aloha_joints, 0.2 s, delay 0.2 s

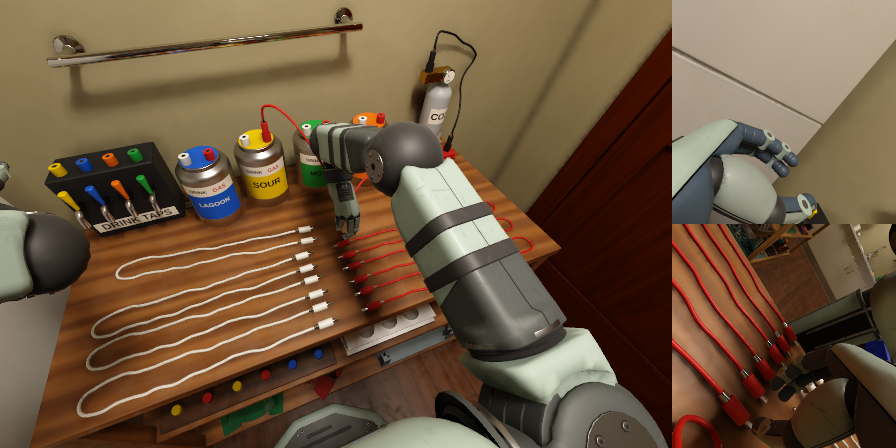R joints 113 -2 9 55 37 -96 147, 511 -193 69, -1 14 -99, -100 0 1, 26, tips 13 20 104, 20 58 105, 5 59 105, -8 34 56. L joints 162 4 18 129 66 33 132, 542 298 353, 100 -6 -8, -5 -100 5, 27, tips 13 -20 104, 20 -59 105, 5 -59 105, -8 -34 56. Torso joints 594. Base. Head -20 50. Camera 126 -27 583, 60 -22 -77, -35 -94 0
[2.831, 0.069, 0.317, 2.252, 1.148, 0.568, 2.309, 0.33, 0.013, -0.020, 0.104, 0.020, -0.059, 0.105, 0.005, -0.059, 0.105, -0.008, -0.034, 0.056, 1.965, -0.029, 0.153, 0.955, 0.650, -1.674, 2.560, 0.32, 0.013, 0.020, 0.104, 0.020, 0.058, 0.105, 0.005, 0.059, 0.105, -0.008, 0.034, 0.056, 0.594, 0.000, 0.000, 0.000, -0.357, 0.872]

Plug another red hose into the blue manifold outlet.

[2.830, 0.068, 0.317, 2.251, 1.148, 0.568, 2.309, 0.33, 0.012, -0.019, 0.104, 0.020, -0.058, 0.105, 0.005, -0.059, 0.105, -0.008, -0.034, 0.055, 1.876, -0.062, 0.159, 0.930, 0.687, -1.595, 2.597, 0.25, 0.013, 0.023, 0.104, 0.020, 0.055, 0.105, 0.005, 0.055, 0.105, -0.008, 0.034, 0.055, 0.594, 0.000, 0.000, 0.000, -0.357, 0.872]
